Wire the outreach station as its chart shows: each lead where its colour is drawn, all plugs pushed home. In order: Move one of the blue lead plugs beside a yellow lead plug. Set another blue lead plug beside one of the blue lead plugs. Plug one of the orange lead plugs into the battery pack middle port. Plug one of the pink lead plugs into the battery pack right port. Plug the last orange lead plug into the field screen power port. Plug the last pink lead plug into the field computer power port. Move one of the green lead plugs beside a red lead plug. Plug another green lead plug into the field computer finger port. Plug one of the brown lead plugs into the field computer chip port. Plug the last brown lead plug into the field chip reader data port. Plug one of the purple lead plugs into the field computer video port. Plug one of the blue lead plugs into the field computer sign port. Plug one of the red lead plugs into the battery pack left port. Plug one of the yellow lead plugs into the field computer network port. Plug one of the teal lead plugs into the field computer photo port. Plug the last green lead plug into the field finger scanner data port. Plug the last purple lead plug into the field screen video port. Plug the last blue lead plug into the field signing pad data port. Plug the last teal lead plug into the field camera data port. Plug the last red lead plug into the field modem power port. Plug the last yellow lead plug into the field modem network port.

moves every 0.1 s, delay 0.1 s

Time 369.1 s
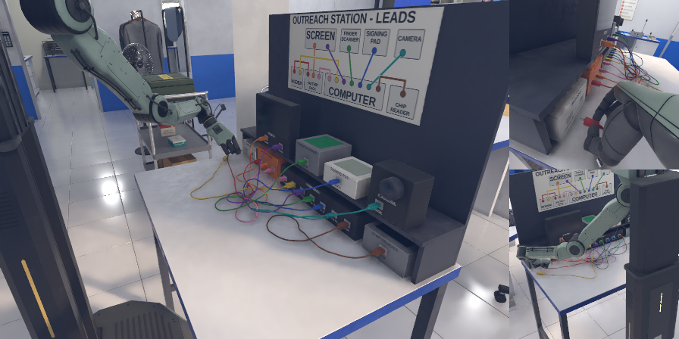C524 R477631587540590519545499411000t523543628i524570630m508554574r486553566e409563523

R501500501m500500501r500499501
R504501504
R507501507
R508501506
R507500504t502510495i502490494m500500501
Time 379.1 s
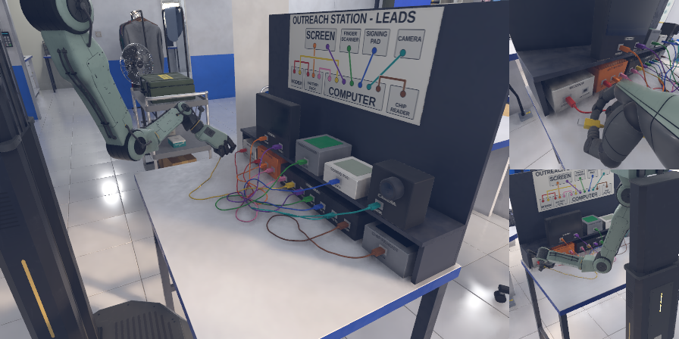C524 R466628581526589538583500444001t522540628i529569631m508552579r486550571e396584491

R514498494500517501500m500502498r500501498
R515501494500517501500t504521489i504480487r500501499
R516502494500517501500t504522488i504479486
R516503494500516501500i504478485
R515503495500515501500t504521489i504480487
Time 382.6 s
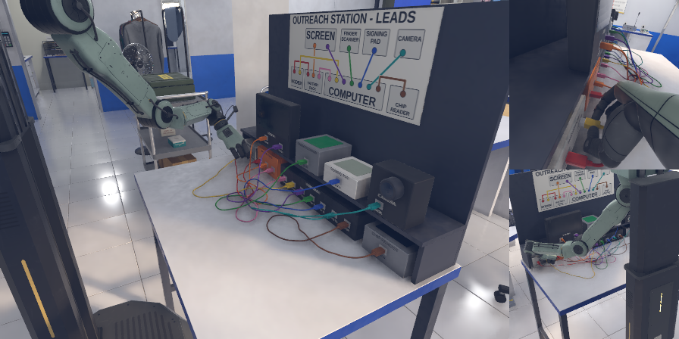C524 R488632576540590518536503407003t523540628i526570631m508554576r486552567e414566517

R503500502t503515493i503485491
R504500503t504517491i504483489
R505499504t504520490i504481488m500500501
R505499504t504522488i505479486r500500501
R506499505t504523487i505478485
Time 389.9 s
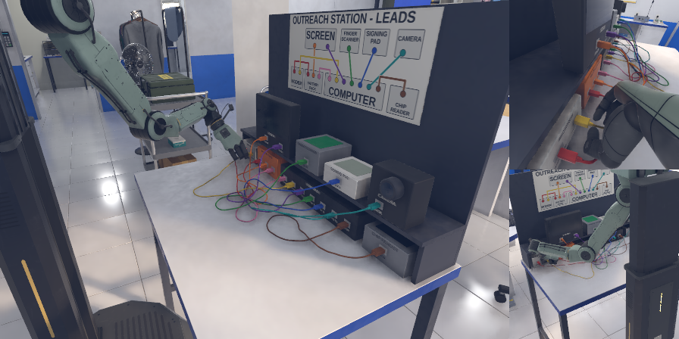C524 R485629575538588529544510411008t522537629i524575631m508553587r486549578e409574507

R474478488496493499500i500499500
R481487492497495499500
hold
R500501500
hold
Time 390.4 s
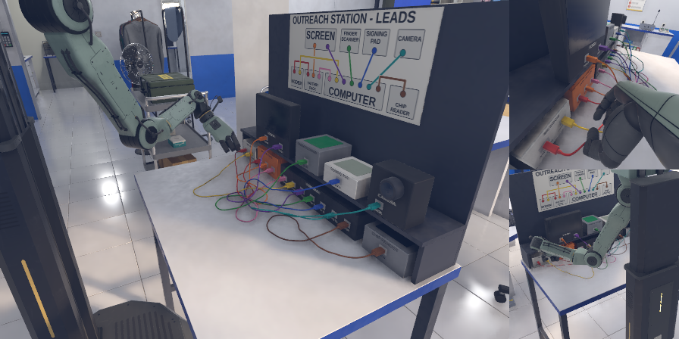C524 R476620572536589529551507414007t522538629i524575631m508553589r486548580e403579501

R497498498500499500500t500498500i499502500
R481488492498495498500t500494500i499506500
R466478486496491497500t500491501i499509500
R467479486496491498500t500489501i499510500
R476485490497493499500t499489502i498510501
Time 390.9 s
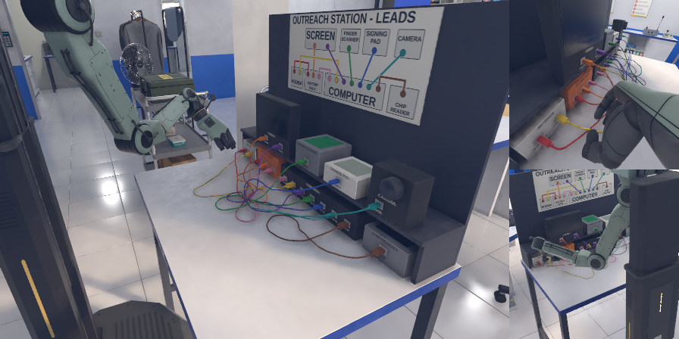C524 R468615568536589528557503418015t522532629i523581631m508553589r486548580e399582496

R488493495498496499500t497489507i498510507
Rt496489513i497511513
Rt498491515i498510515
Rt500493511
hold
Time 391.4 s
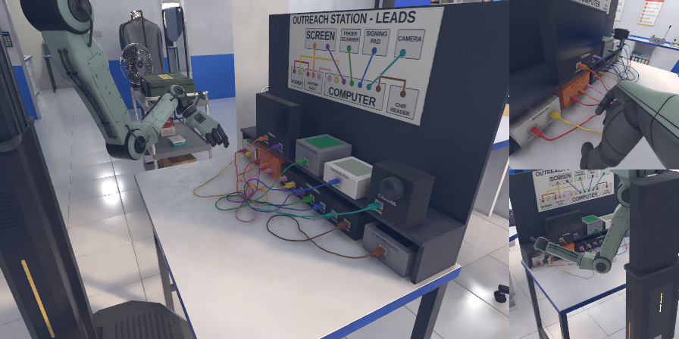C524 R462611566536589528563500422042t518515642i519599644m508553589r486548580e395584491

hold
hold
hold
hold
hold
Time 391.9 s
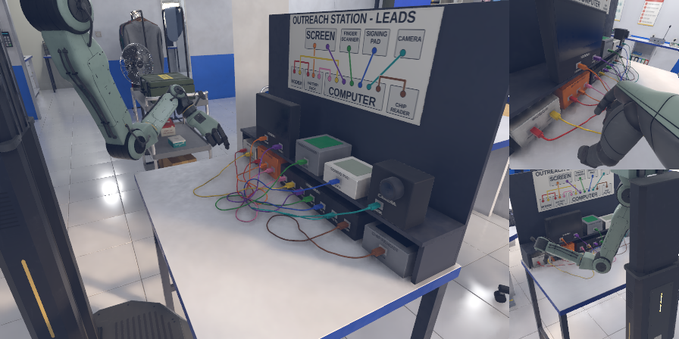C524 R462611566536589528562500422046t519511648i519601648m508553589r486548580e395584491

hold
hold
hold
hold
hold
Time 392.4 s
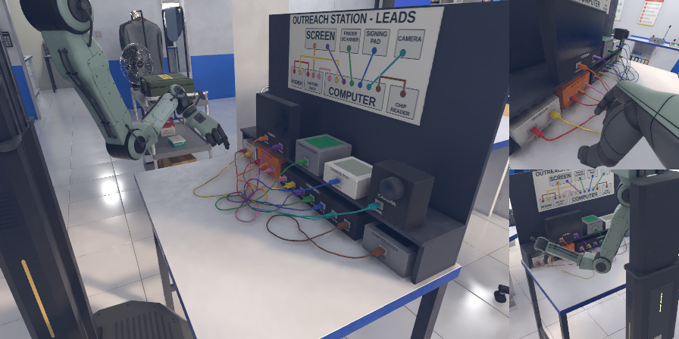C524 R462611566536589528562500422046t519511648i519601648m508553589r486548580e395584491

hold
hold
hold
hold
hold
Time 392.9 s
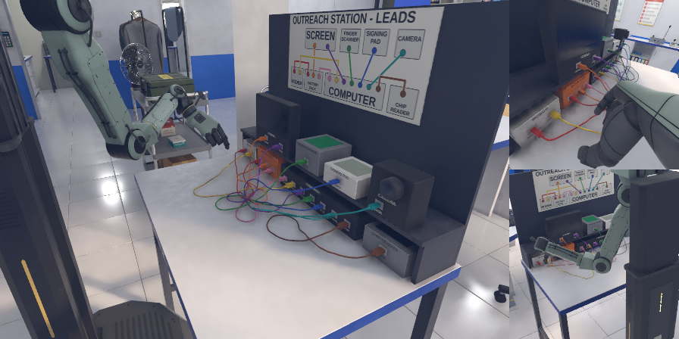C524 R462611566536589528562500422046t519511648i519601648m508553589r486548580e395584491

done
